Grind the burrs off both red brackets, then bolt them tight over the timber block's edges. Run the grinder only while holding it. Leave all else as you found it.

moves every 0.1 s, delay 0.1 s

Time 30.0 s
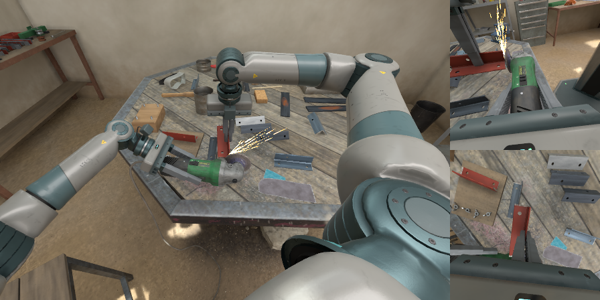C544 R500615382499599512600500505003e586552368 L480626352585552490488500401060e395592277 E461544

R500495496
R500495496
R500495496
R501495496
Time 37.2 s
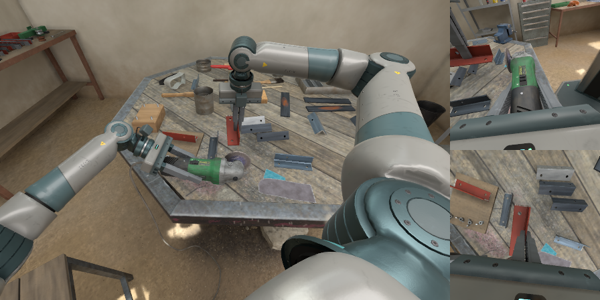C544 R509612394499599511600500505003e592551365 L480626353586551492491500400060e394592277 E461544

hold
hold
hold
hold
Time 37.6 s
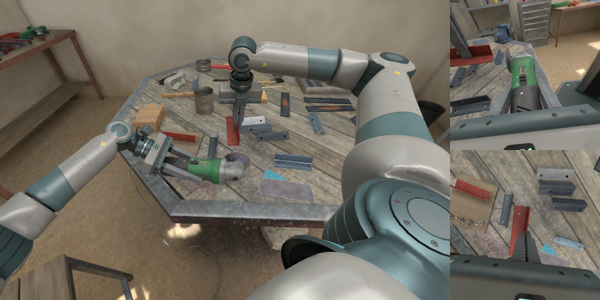C544 R509612394499599511600500505003e592551365 L480626353586551492491500400060e394592277 E461544

R500497498500499500500
R499497498500491499500
R498497498500479498500
R496497498501462496500
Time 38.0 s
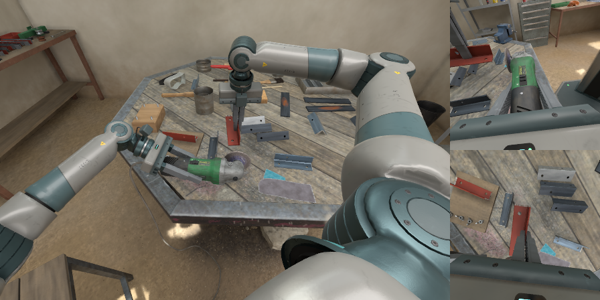C544 R508612394499599511599499513003e591551365 L480626353586551492491500400060e394592277 E461544

R495497498501447494500
R493498498501436493500
R493498498501431492500e493497503
R493497498501428492500
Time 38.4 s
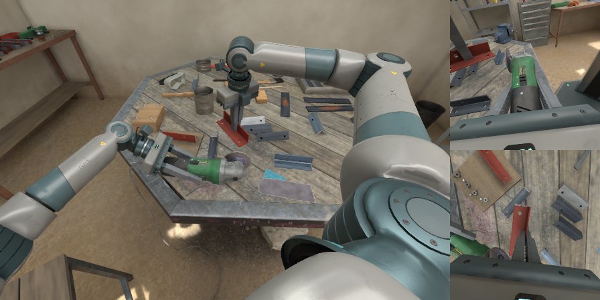C544 R507612393499599511571493570003e590551366 L480625353586551492491500400060e394592277 E461544

R493497498501427492500
R493496497501426492500
R493498497501426492500
R493498498501426492500e491500504
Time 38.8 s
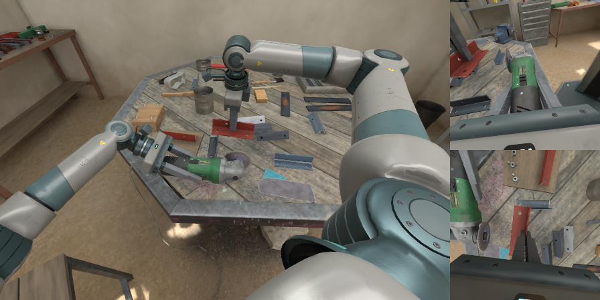C544 R504611393499599511496488599003e588550366 L480625353586551492491500400060e394592277 E461544

R492498498500426492500e491497504
R492497498500426492500
R493497497501427492500
R494499497501429492500
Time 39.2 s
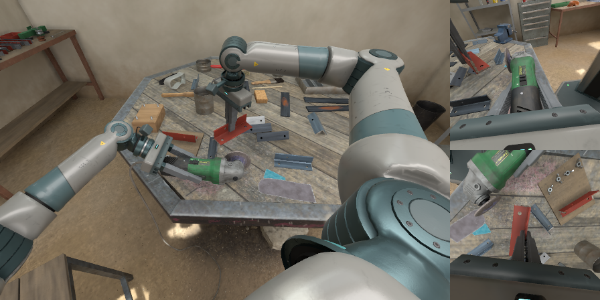C544 R502612393499599511423492563003e586550367 L480625353586551492491500400060e394592277 E461544

R494502495501435493500
R495509492501448494500
R496516487501463496500
R498520482501478497500e500505500
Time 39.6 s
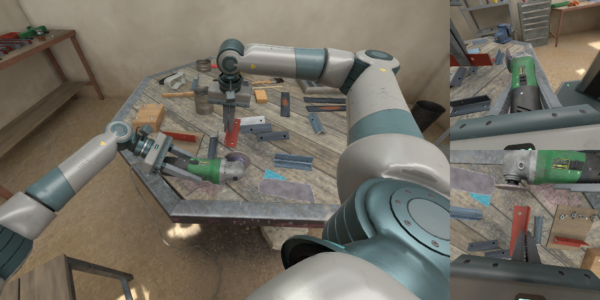C544 R500615392498599511400498505003e585551368 L480625353586551492491500400060e394592277 E461544

R500520479
R501514479
R501508481500499500500
R501503484
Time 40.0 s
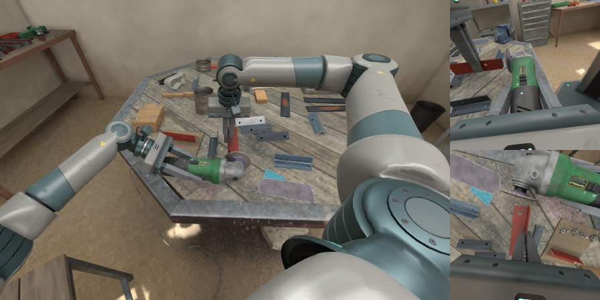C544 R500622386499599511400499496003e586553367 L480626353586551492491500400060e394592277 E461544

R500500487
R500499490
hold
R500498494
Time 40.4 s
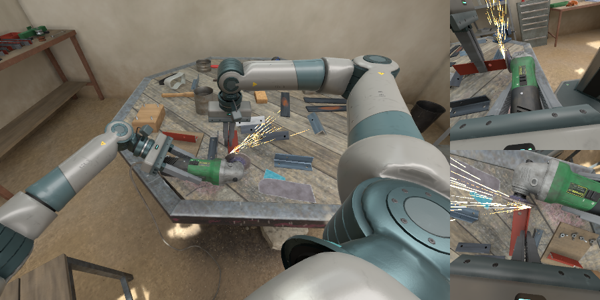C544 R500622383498599511400499496003e586553367 L480626352586551491489500401060e394592277 E461544

hold
hold
R500498496500500500500
hold
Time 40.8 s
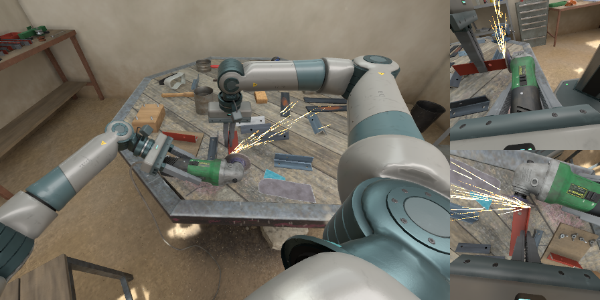C544 R501622383498599511400499495003e586553367 L480626352585551491489500401060e394592277 E461544

hold
hold
R499497497
hold
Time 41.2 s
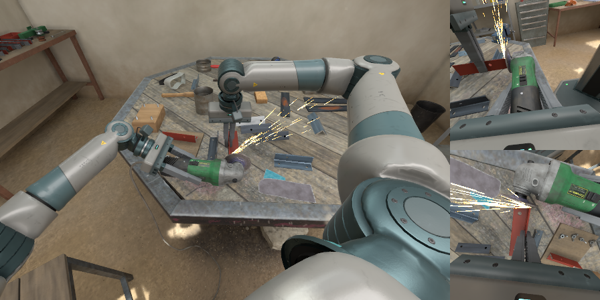C544 R501622383498599511400499495003e586553367 L480626352585551490489500401060e394592277 E461544

hold
hold
R499497496
R499496496
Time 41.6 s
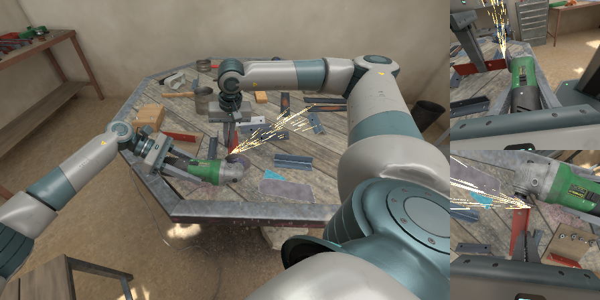C544 R501622383498599511400499495003e586553367 L480626352585551491489500401060e394592277 E461544

R499495496
R500495496
R500495496
R500495496
